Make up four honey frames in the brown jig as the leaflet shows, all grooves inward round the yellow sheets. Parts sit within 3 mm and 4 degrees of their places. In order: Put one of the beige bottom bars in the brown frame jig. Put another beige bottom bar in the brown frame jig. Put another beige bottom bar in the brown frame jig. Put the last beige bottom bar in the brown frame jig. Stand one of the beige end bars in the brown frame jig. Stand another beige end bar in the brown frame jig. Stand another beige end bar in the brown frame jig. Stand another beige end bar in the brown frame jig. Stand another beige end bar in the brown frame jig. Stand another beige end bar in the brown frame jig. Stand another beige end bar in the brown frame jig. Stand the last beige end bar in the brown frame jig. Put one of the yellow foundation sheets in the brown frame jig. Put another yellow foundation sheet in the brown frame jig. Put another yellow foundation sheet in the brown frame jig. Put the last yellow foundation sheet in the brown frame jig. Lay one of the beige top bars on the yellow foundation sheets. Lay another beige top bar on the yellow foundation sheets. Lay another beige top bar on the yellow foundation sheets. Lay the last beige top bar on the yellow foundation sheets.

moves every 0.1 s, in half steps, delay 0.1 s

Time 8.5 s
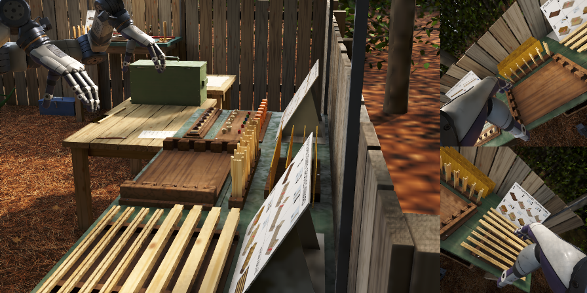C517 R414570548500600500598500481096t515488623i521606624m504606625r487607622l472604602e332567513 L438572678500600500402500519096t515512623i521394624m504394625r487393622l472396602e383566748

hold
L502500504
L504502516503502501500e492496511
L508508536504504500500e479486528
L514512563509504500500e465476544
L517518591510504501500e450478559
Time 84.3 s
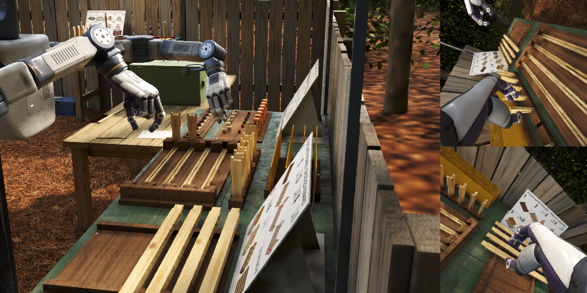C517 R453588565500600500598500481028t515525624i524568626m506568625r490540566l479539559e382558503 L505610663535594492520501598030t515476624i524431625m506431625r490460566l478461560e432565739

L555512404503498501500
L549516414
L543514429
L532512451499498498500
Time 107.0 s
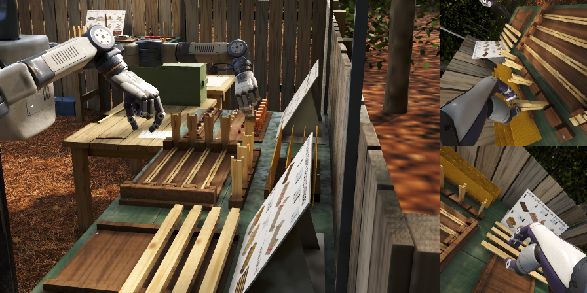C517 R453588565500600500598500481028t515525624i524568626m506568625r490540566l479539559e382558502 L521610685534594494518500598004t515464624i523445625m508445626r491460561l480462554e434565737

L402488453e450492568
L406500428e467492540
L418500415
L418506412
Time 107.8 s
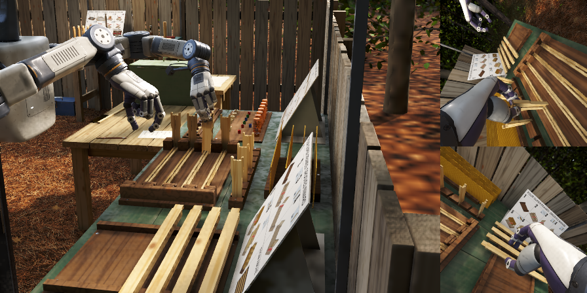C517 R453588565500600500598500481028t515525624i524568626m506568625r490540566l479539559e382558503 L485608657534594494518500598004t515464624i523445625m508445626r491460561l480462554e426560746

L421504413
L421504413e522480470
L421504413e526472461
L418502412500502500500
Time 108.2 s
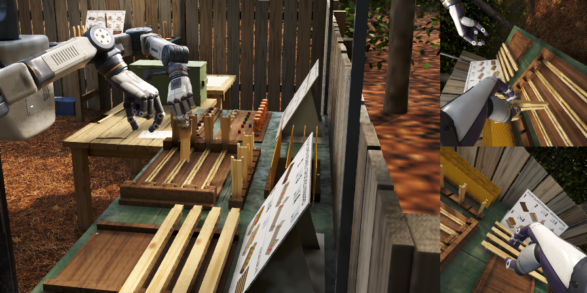C517 R453588565500600500598500481028t515525624i524568626m506568625r490540566l479539559e382558503 L469609640534594494518500598004t515464624i523445625m508445626r491460561l480462554e431556740

L418502412
L419502414
L420502416
L429502423
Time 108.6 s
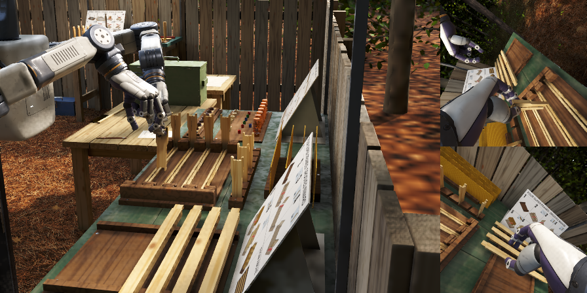C517 R453588565500600500598500481028t515525624i524568626m506568625r490540566l479539559e382558503 L453609622534594494519500598004t515464624i523445625m508445626r491460561l480462554e438552727

L438502431e526486431
L452502449e519490447
L468500467e511494467
L484500484e506500481
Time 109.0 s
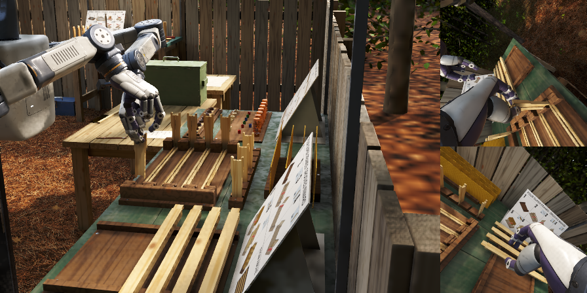C517 R453588565500600500598500481028t515525624i524568626m506568625r490540566l479539559e382558503 L441610609534594494519500598004t515464624i523445625m508445626r491460561l480462554e442550715

Le503502496
L500500500
hold
hold
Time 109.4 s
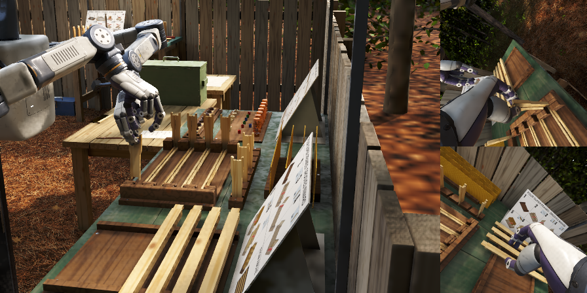C517 R453588565500600500598500481028t515525624i524568626m506568625r490540566l479539559e382558503 L440610608534594494518500598004t515464624i523445625m508445626r491460561l480462554e442550714

L500502500498502496500
L498504501496502493500
L498506501495504491500
L498510501495504491500
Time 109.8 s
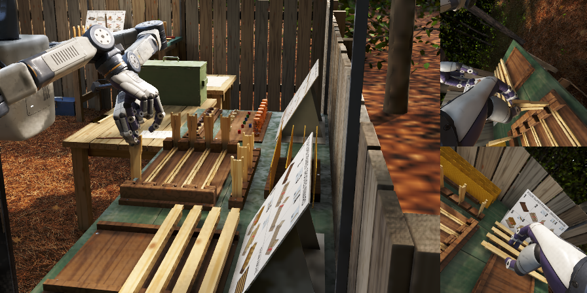C517 R453588565500600500598500481028t515525624i524568626m506568625r490540566l479539559e382558503 L440610608538592491521502598004t515464624i523445625m508445626r491460561l480462554e442551715

L498516501
L498524501
L500532500
L499540498
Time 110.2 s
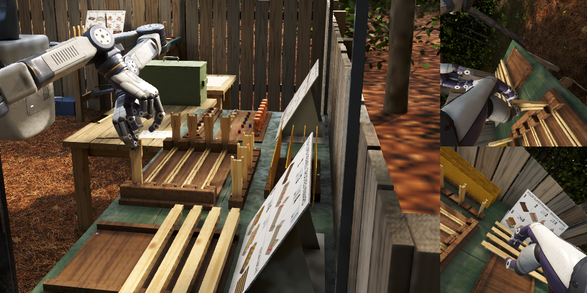C517 R453588565500600500598500481028t515525624i524568626m506568625r490540566l479539559e382558503 L440615608539591490521502598004t515464624i523445625m508445626r491460561l480462554e443555715

L499538498e504522495
L500532500499500498500e503518496
L500520500
L500508500
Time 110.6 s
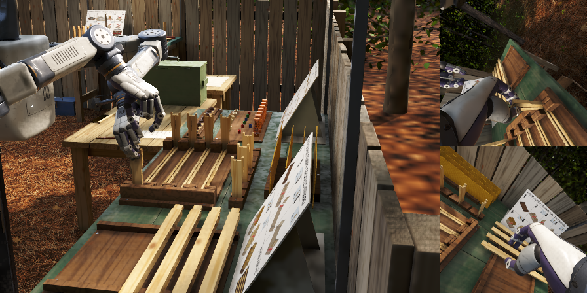C517 R453588565500600500598500481028t515525624i524568626m506568625r490540566l479539559e382558503 L440621607540591489521502598004t515464624i523445625m508445626r491460561l480462554e443559715

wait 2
Lt501489497i499505498m499506498
L500502500t501500500i500501500m500501500
Lt500502500i500498500m500498500
L500498500t500504500i500496500m500496500
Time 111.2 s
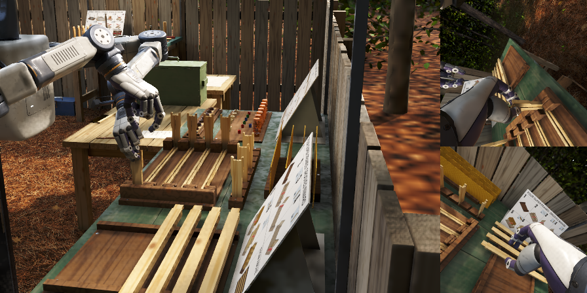C517 R453588565500600500598500481028t515525624i524568626m506568625r490540566l479539559e382558503 L440621607540591489521502598007t515466625i523444625m508444627r491460561l480462554e443559715

L500488500t500509500i500489500m500487499r500500501l500500501
L503474501t500512499i500487500m499485498r500500502l500500503
L507454505t500507499i501491500m499490499r499500503
L520442512m499497500l500500502
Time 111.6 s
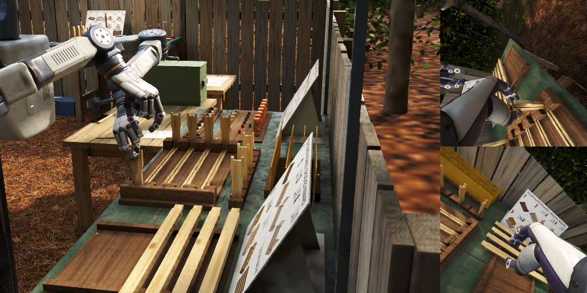C517 R453588565500600500598500481028t515525624i524568626m506568625r490540566l479539559e382558503 L440618608540591489521502598028t515475625i523433625m508431625r491460563l479462556e443556715

L549452528501500502500t500499500m499501500r500500502l500500501
L579472546r500500502l500500501
L599488556502500504500
L600496559502500504500l500499501
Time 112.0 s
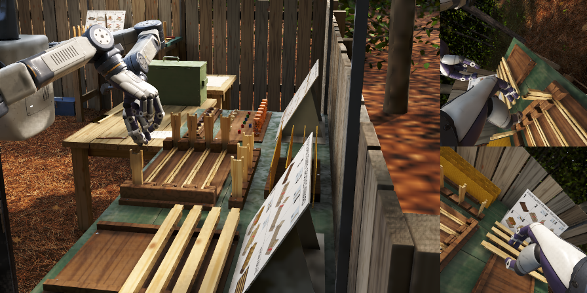C517 R453588565500600500598500481028t515525624i524568626m506568625r490540566l479539559e382558503 L451609614539591490521502598029t515475624i524431625m506431625r490460565l479462558e439551724

L602500558
L599500558501500502500l500499501
L599500558501500502500e493520520
L599500558501498502500
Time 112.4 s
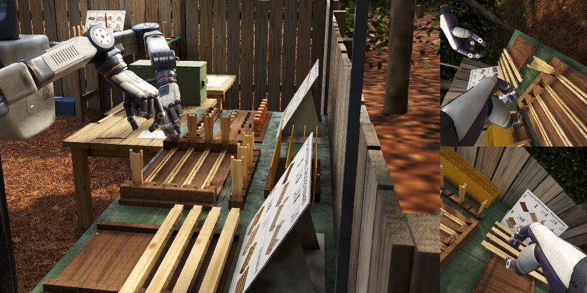C517 R453588565500600500598500481028t515525624i524568626m506568625r490540566l479539559e382558503 L472609626537592490521502598029t515475624i524431625m506431625r490460566l479461559e436556731

L599502558503498501500
L599504558504500503500
L599506558
L601510557501500502500e509520484
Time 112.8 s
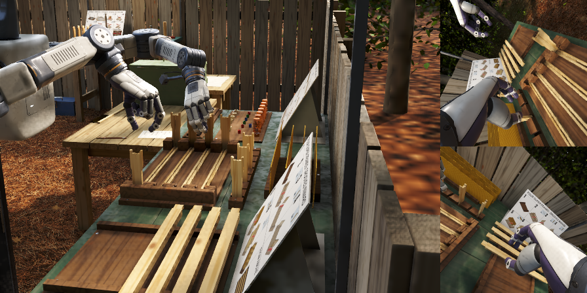C517 R453588565500600500598500481028t515525624i524568626m506568625r490540566l479539559e382558503 L492610638535593492520501598029t515475624i524431625m506431625r490460566l479461559e437561731

L599514556501498502500
L596514555
L586514549503500501500
L572514541503500501500
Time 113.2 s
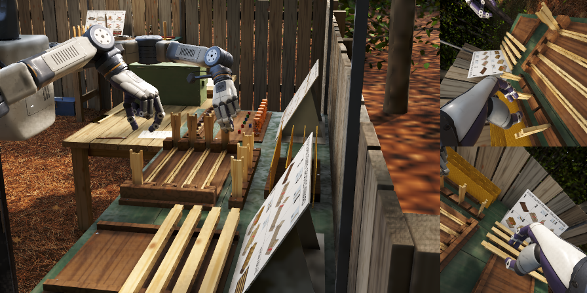C517 R453588565500600500598500481028t515525624i524568626m506568625r490540566l479539559e382558503 L512612650534594492520501598029t515475624i524431625m506431625r490460566l479461559e440566725

L552510529
L534508520
L517502511
L506500503500498500500
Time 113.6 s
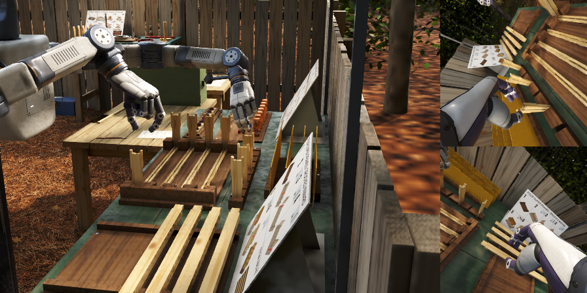C517 R453588565500600500598500481028t515525624i524568626m506568625r490540566l479539559e382558503 L521614655533594493520500598029t515475624i524431625m506431625r490460566l479461559e442568719

hold
hold
L497508499t500496500i500505500m500505500
L496518502501498497500
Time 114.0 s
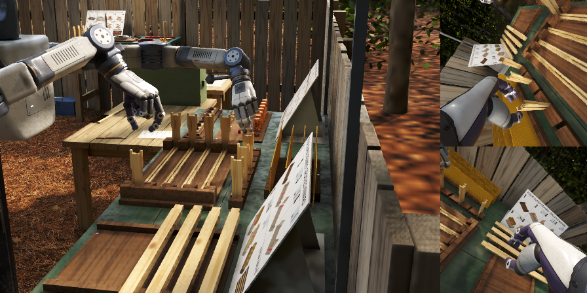C517 R453588565500600500598500481028t515525624i524568626m506568625r490540566l479539559e382558503 L522614656533594493519500598029t515475624i524431625m506431625r490460566l479461559e442568720

L496530502t500496500i500505500m500505500
L498536501500498500500t500496500i500505500m500505500e497512504
L501534497t500496500i500505500m500505500e502508495
L502524499i500505500m500505500
